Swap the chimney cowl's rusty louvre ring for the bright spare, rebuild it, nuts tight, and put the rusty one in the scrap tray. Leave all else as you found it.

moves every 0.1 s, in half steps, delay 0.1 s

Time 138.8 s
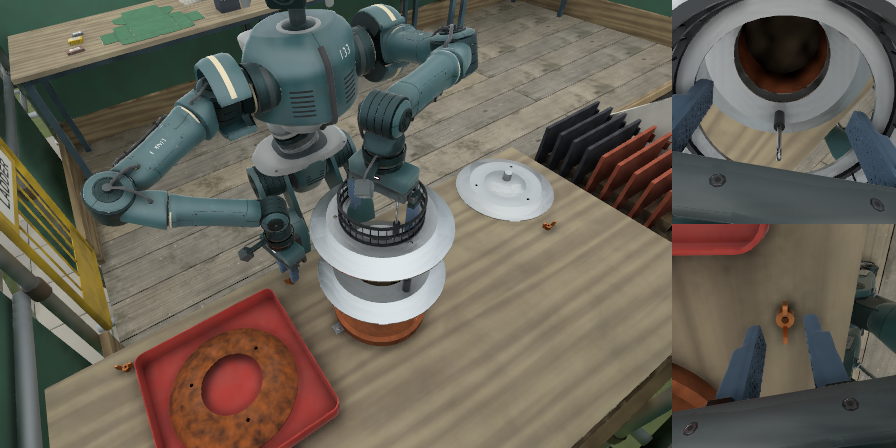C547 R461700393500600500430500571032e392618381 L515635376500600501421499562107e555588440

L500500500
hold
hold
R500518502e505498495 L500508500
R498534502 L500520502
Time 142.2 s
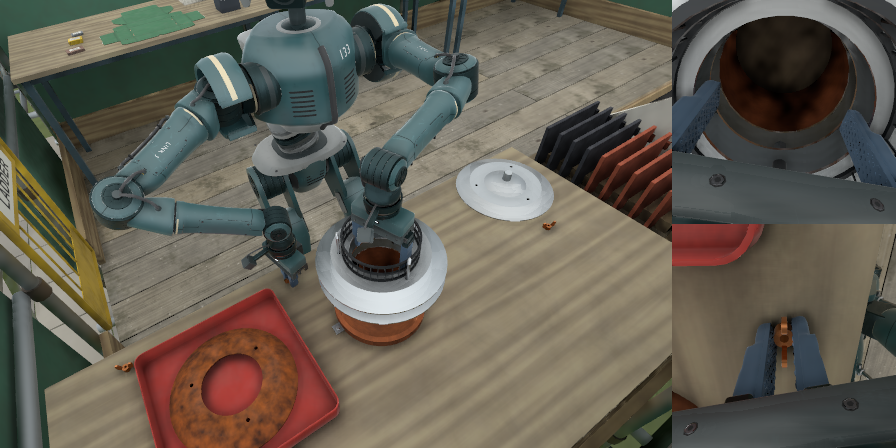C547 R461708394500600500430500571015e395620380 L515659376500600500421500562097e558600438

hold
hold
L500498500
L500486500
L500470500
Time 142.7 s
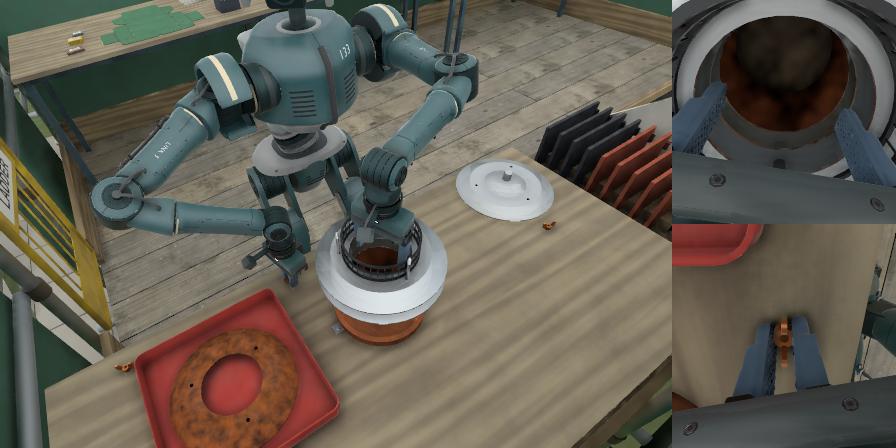C547 R461708394500600500430500571015e395620380 L515659376500600500421500562088e558600438

L500444500
L500422500
L500408500
L503412505500502500460
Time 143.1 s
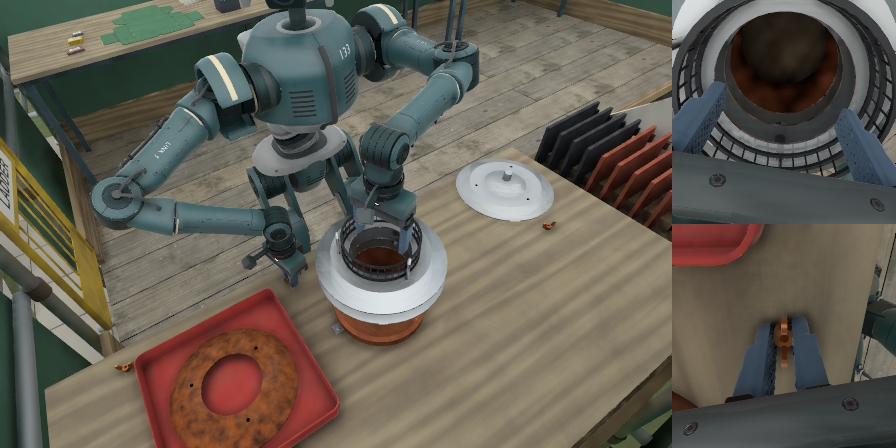C547 R461708394500600500430500571015e395620380 L515646376500600500421500562088e557594439

L521432520500508500460
L542458538500512500460
L560482558500514500500
L574500571500516500500e590492560
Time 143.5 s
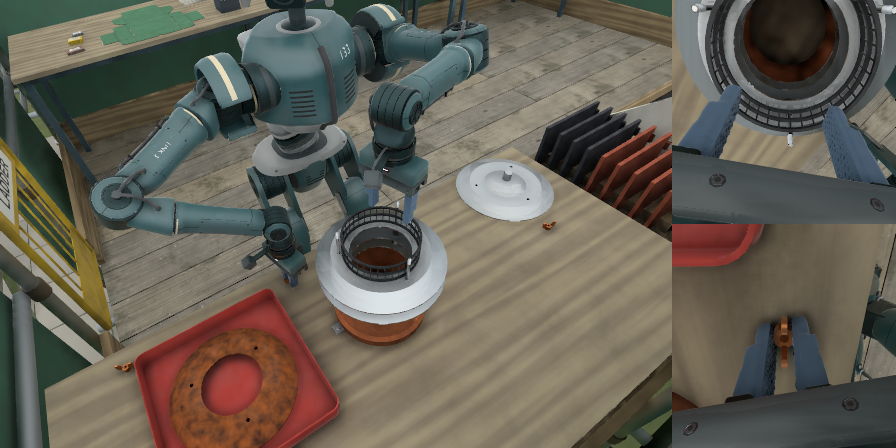C547 R461708394500600500430500571015e394620380 L521633382500600500425500567062e561587443

L581514576500518500500
L581522576502518500500
L579528576502518500500
L577530576500520498500
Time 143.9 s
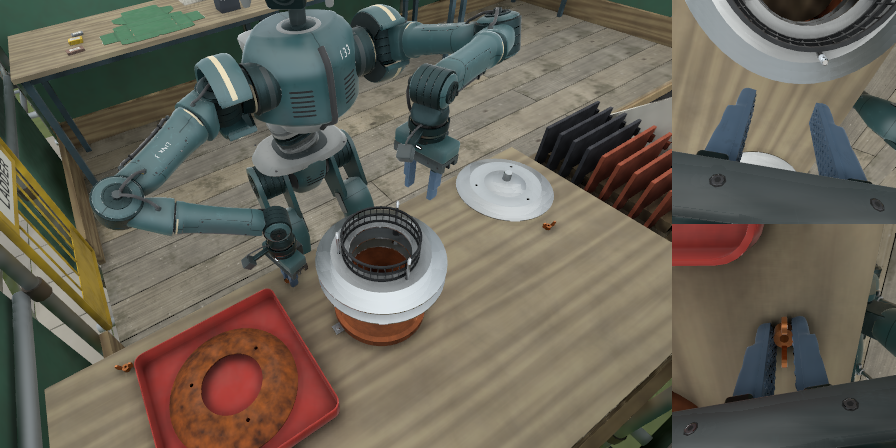C547 R461708394500600500430500571015e394620380 L538636398500600500435500576045e581587457

L577534576500520498500
L578536574502518500500
L578536574502518500500
L578536574500518498500e543522594
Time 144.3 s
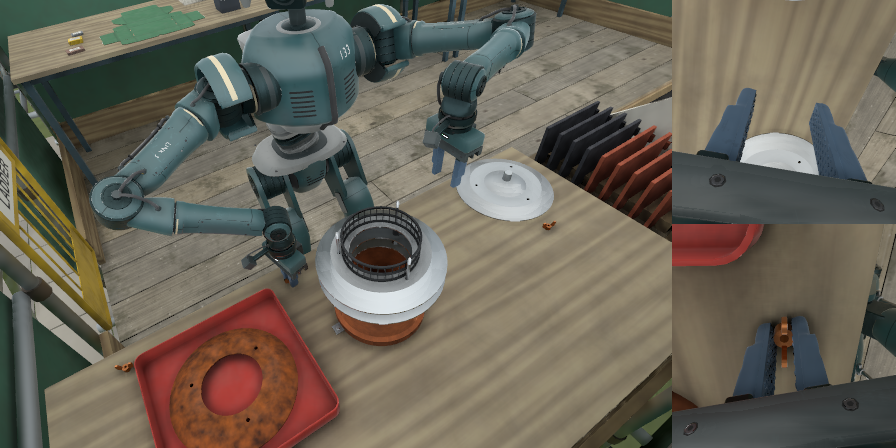C547 R461708394500600500430500571015e394620380 L555643414500600500446500584045e595593475

L576540573500518498500e535522594
L576542573502518500500e528526597
L576542571502518500500e521526595
L576544571500518498500
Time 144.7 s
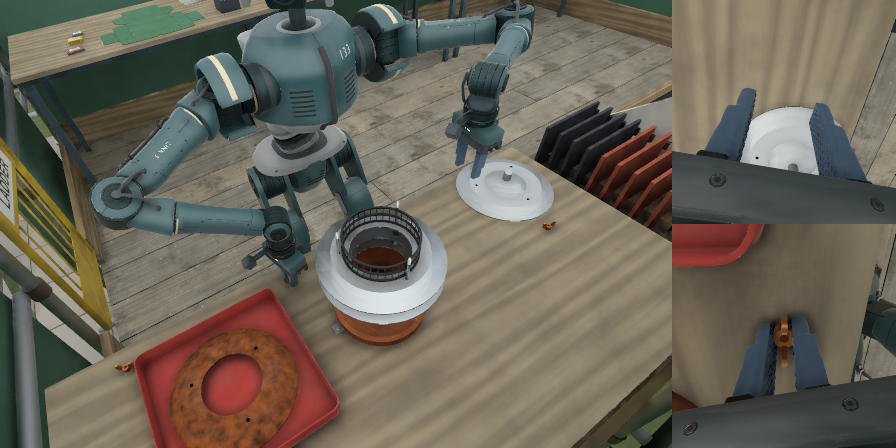C547 R461708394500600500430500571015e394620380 L571652429500600500458500591045e603598495

L574544571500518498500
L574546573502518500500
L574548571502518500500
L574550569500518498500
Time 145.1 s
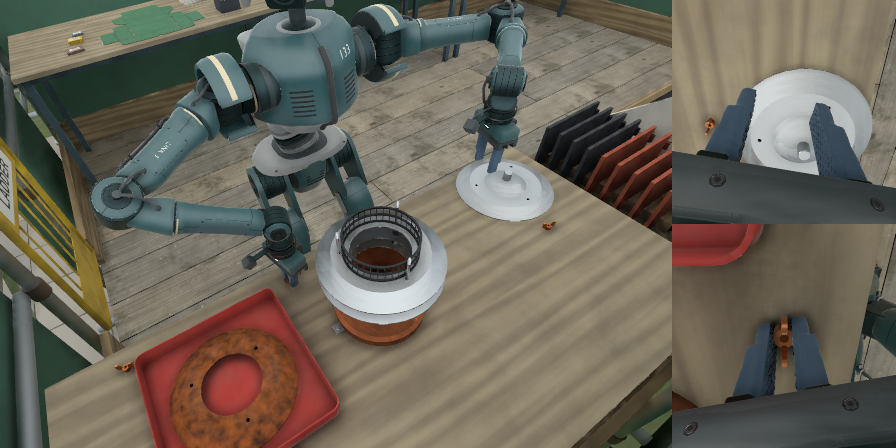C547 R461708394500600500430500571015e394620380 L587661445499600500471500596045e605604516

L573552569500518498500
L573554569500518498500
L571556566500518498500
L569560566500518498500
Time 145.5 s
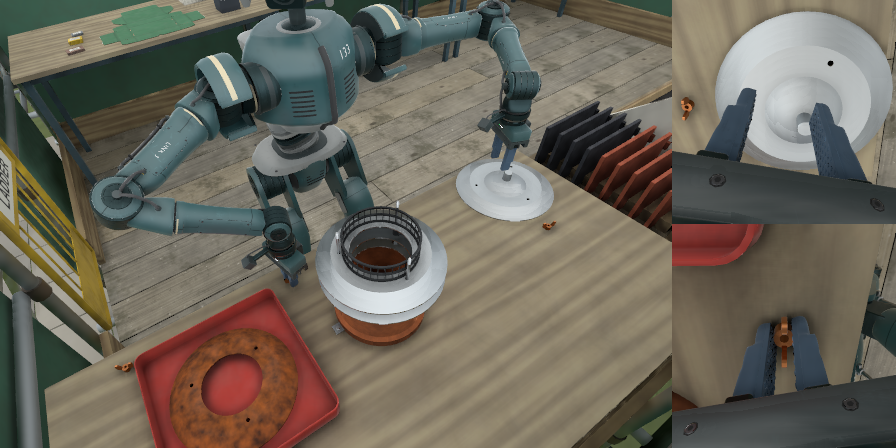C547 R461708394500600500430500571015e394620380 L603673459500600500484500599045e602608533

L562562559500518500500
L552562550500516500500
L534552533500512498500
L517538517500508498500
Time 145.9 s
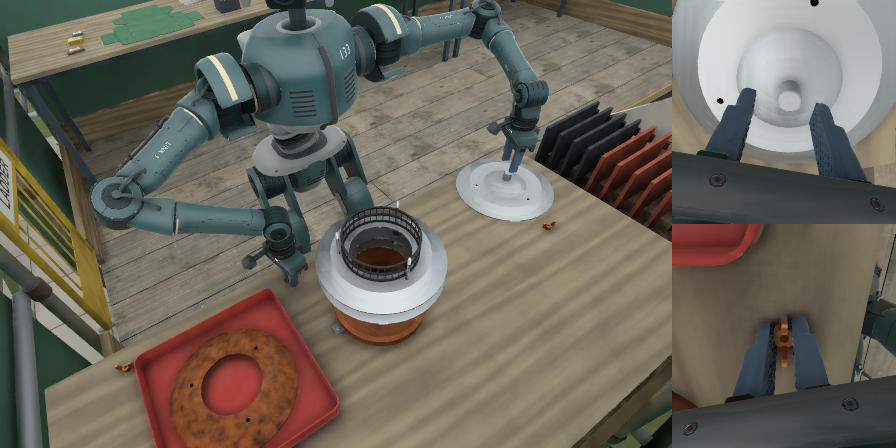C547 R461708394500600500430500571015e394620380 L615686471500600500496500600045e598610542

L507520505
L502508500500502500500
hold
hold
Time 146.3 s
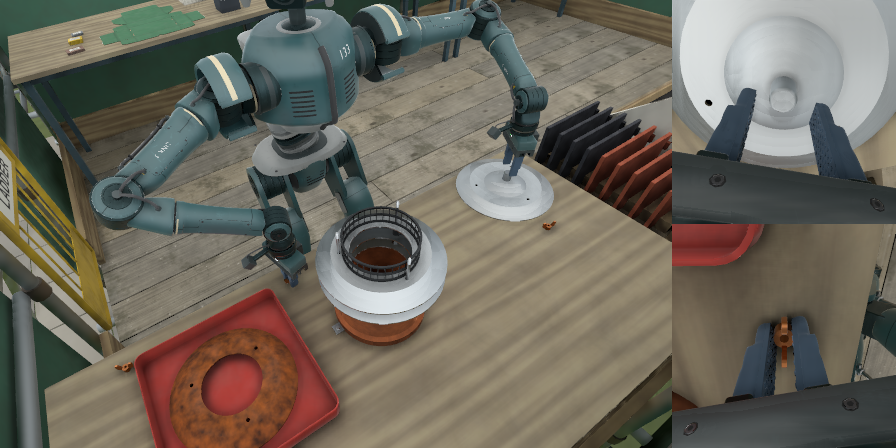C547 R461708394500600500430500571015e394620380 L616690472500600500499500600045e598611542

L500516500
L500532500
L500538500
L498532500
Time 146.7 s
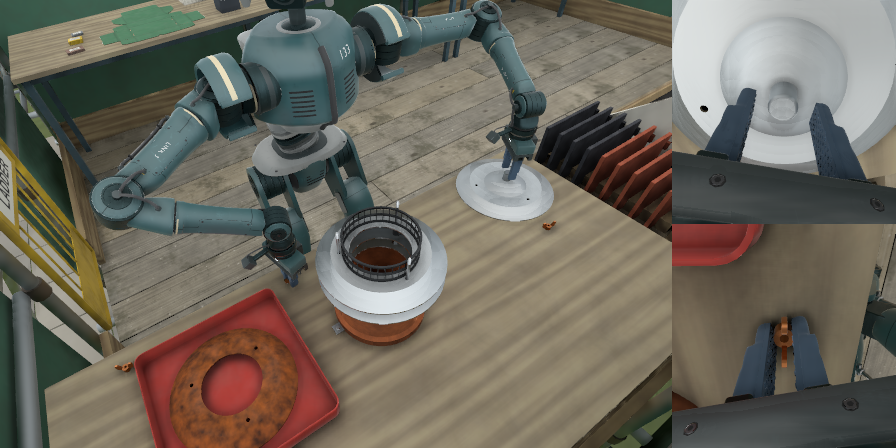C547 R461708394500600500430500571015e394620380 L617695472500600500499500600045e599611541

L500518500
hold
hold
L500498500500500500460
L500498500500500500460
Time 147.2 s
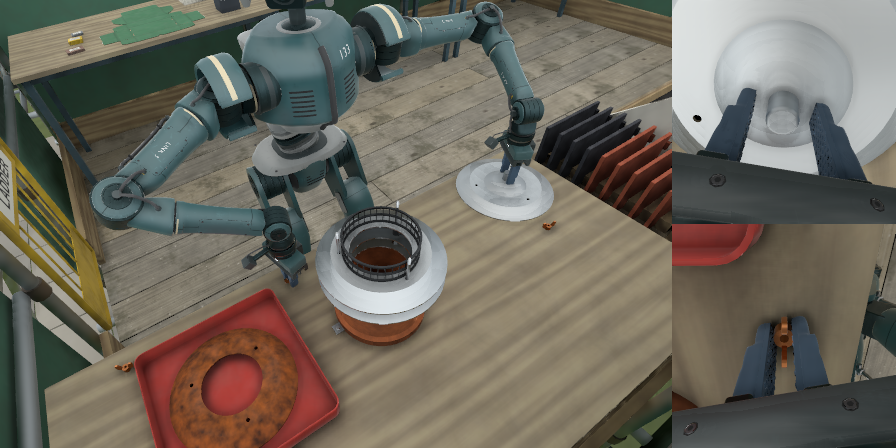C547 R461708394500600500430500571015e394620380 L616698472500600500499500600045e599612540

L500500500500500500460
L500500500500500500465
hold
hold
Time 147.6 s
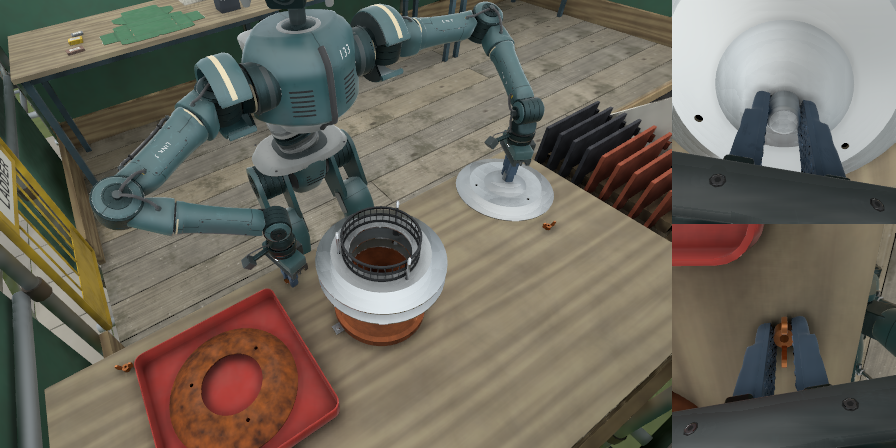C547 R461708394500600500430500571015e394620380 L616698472500600500499500600023e599612540

L500498500
L500486500
L498468500
L497438495
L491414492500498500500
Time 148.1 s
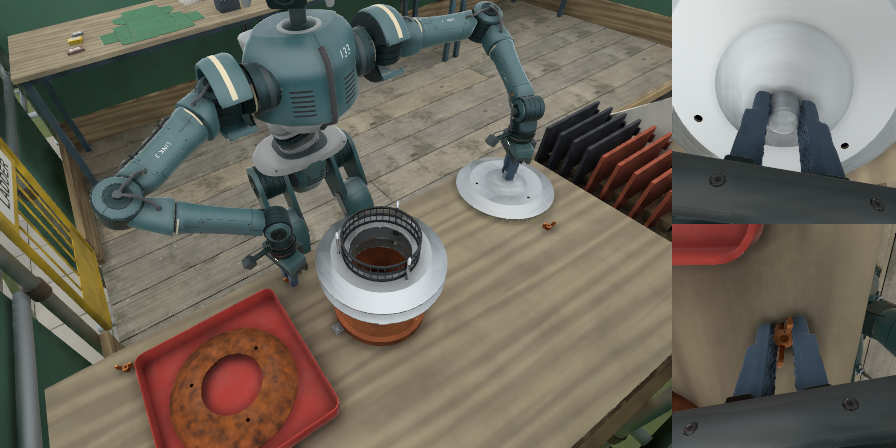C547 R461708394500600500430500571014e394620380 L616695472500600500499500600023e599612541

L485400483
L476396477
L466398467
L459404460e511484476
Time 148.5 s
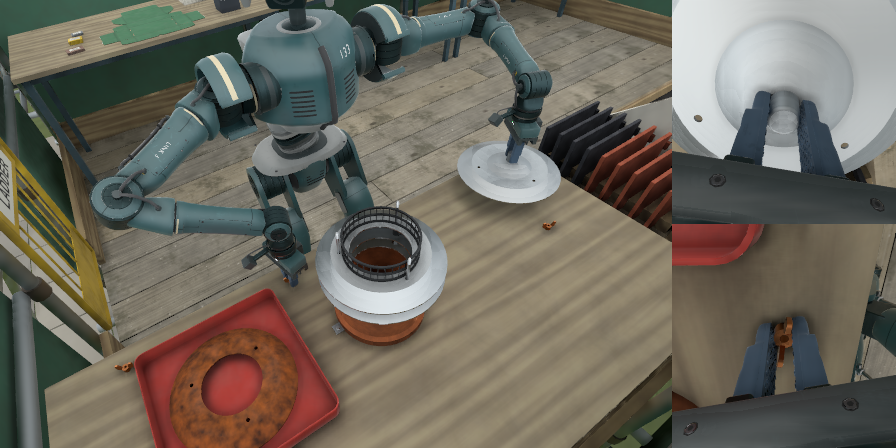C547 R461708394500600500430500571014e394620380 L613676469500600500498500600023e598610543

Re502498498 L452412452e515480462
L445416445
L440422442
L436430439
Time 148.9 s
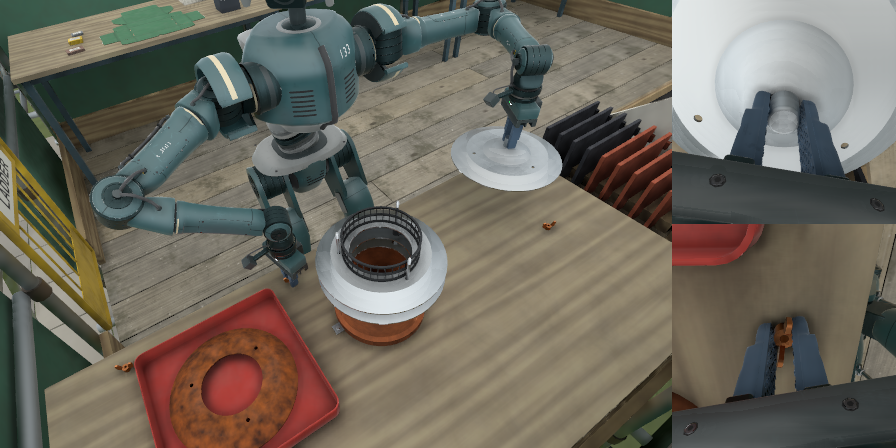C547 R461708394500600500430500571014e395620380 L603657460500600500498500600023e601606535

L433438436498500502500
L431442434
L429444432e506464414
L428450429e501462411
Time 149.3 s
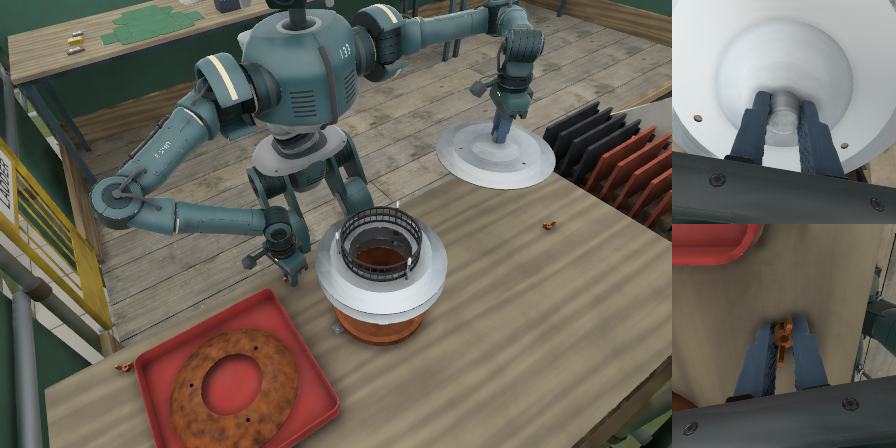C547 R461708394500600500430500571014e395620380 L589643447500600500498500600023e604601520

L426454429e493462407
L424458429e486464404
L424462429e479466405
L424466427e473468407
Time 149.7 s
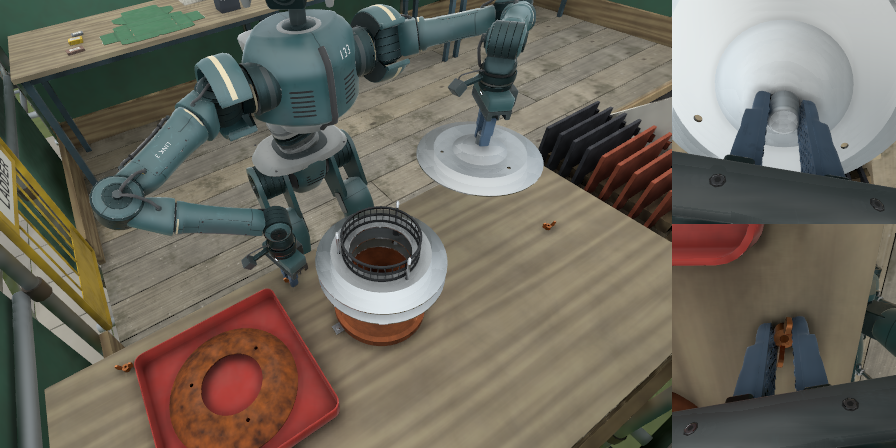C547 R461708394500600500430500571014e395620380 L573634431500600500498500600023e603593500

L424468427e465470408
L422470426e457472406
L422474426e452476411
L421478424500500502500e443478412
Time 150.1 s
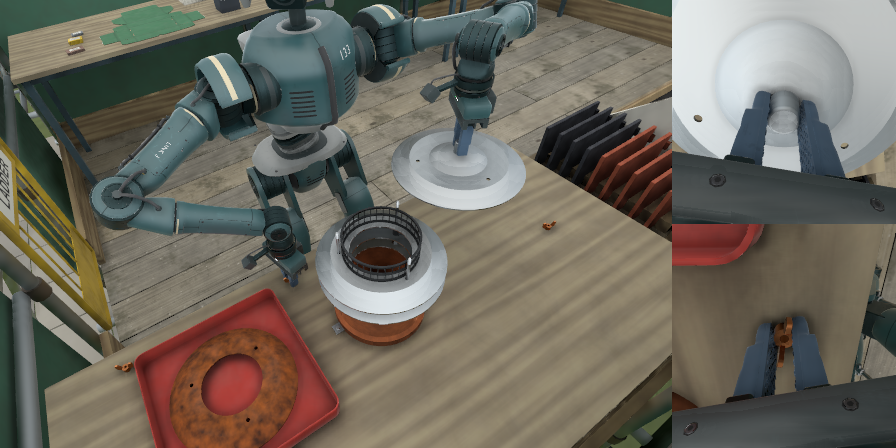C547 R461708394500600500430500571014e395620380 L557627416500600500498500600023e596587479

L421480424e436480417
L421482424e430482420
L421486424e425488425
L421492424e418492428
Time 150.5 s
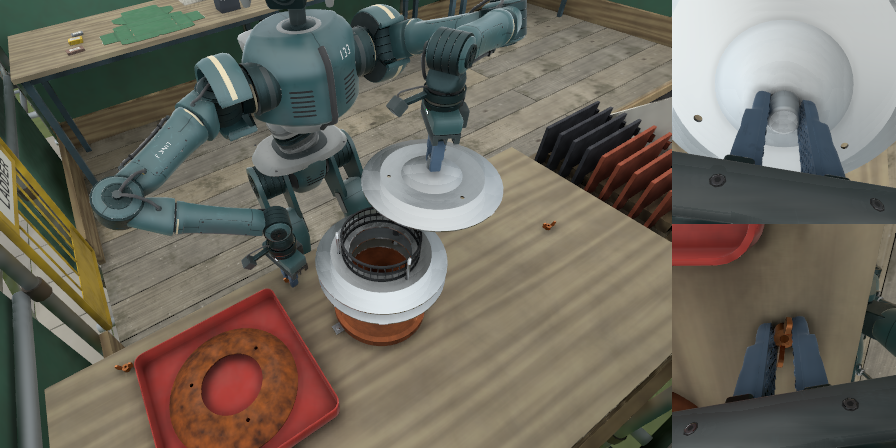C547 R461708394500600500430500571014e395620380 L540623399500600501497499600023e582582461

L423496424e411496432
L424500427
L435508437
L448516450
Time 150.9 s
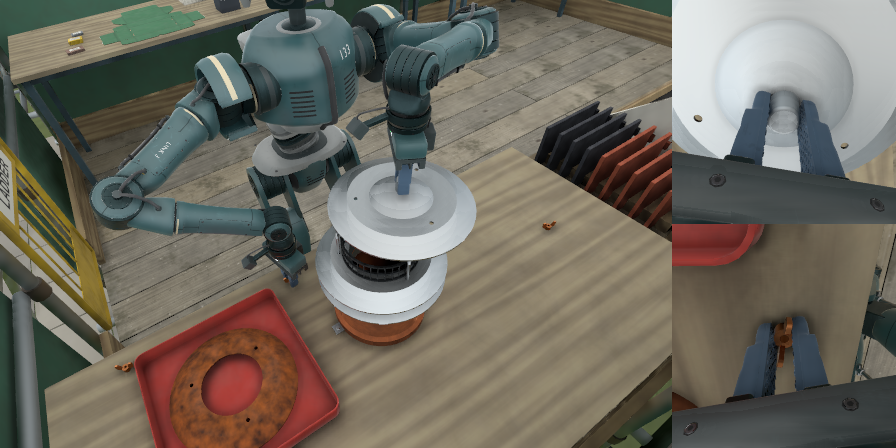C547 R461708394500600500430500571014e395620380 L523623383500600501497499600023e563582446

L473520470
L490516486
L501508496
hold
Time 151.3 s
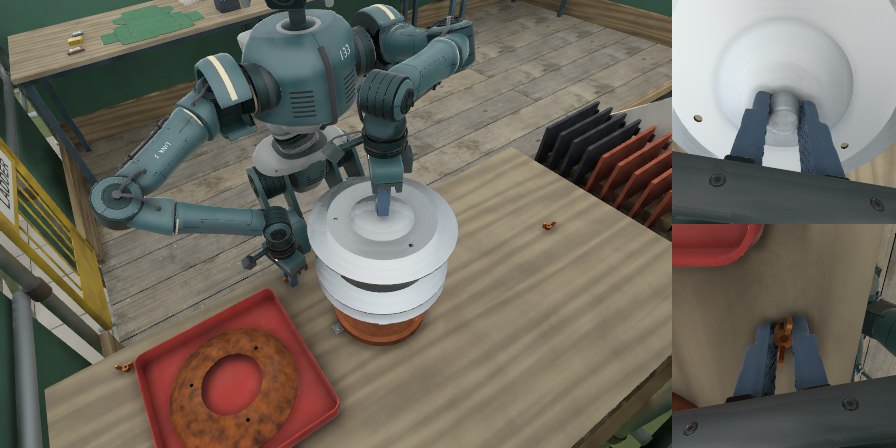C547 R461708394500600500430500571014e395620380 L515627376500600500498500600023e553584440

hold
hold
L502508500500498500500
L502520500
L500528500
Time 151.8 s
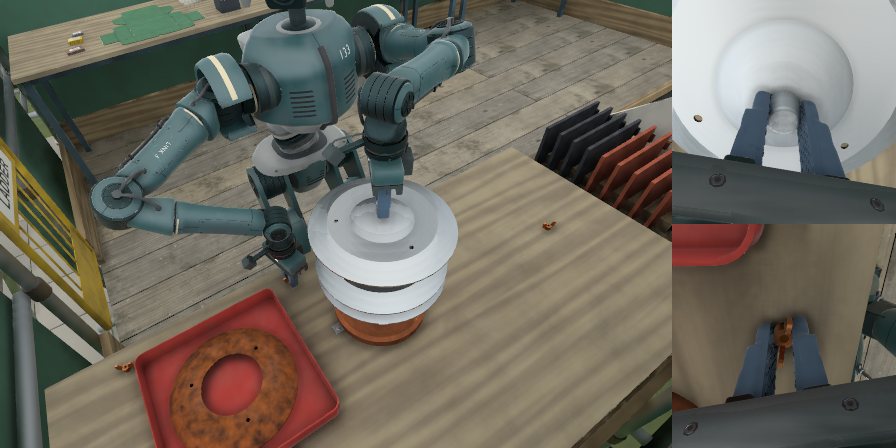C547 R461708394500600500430500571014e395620380 L515628376500600500497500600023e554585440

L500528500
L500524502
L500516502
L500506502
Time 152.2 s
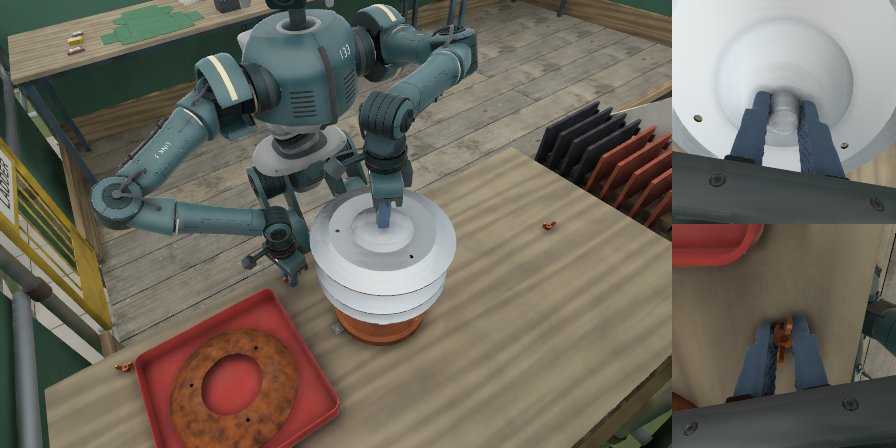C547 R461708394500600500430500571014e395620380 L515635376500600500497500600023e555588440

L500500500
hold
hold
L500502500
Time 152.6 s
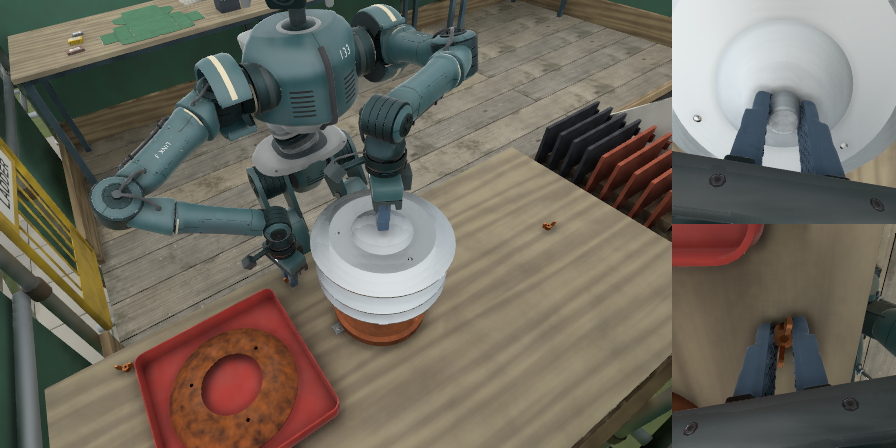C547 R461708394500600500430500571014e395620380 L515636376500600500497500600023e556588440

L500510500
L500512500
L500510502
L500504502500492500500
